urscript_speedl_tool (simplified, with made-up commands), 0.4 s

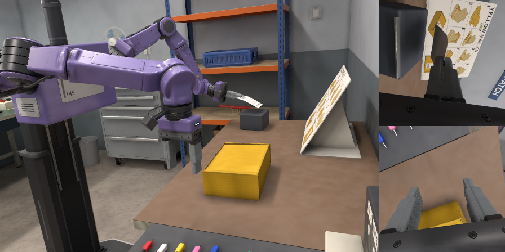R -41 296 705, 0 100 0, -83 0 55, 62. L 212 295 1485, 86 24 -45, 21 -97 -11, 0. Base. Camera 443, -3 27 96, 100 9 0

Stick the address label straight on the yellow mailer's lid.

right: speedl(in_tool([0.000, 0.000, 0.000, 0.00, 0.00, 0.00]), a=5)
right: rq_move(87)
left: speedl(in_tool([0.000, 0.000, -0.001, 0.00, 0.00, 0.00]), a=5)
left: rq_move(254)
set_base([0.023, 0.000, 0.062])
